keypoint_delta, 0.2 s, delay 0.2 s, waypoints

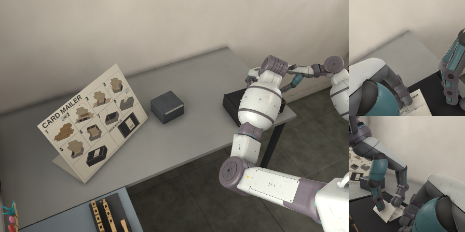R 491 984 1041, -56 77 -30, -77 -35 53, 2, tips 24 48 153, 30 70 155, 6 71 155. L 388 979 1022, 12 99 -4, 39 -9 -92, 28, tips 21 -34 154, 30 -81 155, 5 -85 157. Base. Camera 1081, 0 75 66, 100 0 0

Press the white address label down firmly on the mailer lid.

R498504501506503496497499502t494494501i500500500m500500500 L500492497501499501505500493t500500500i501500500m500503498 B500500500
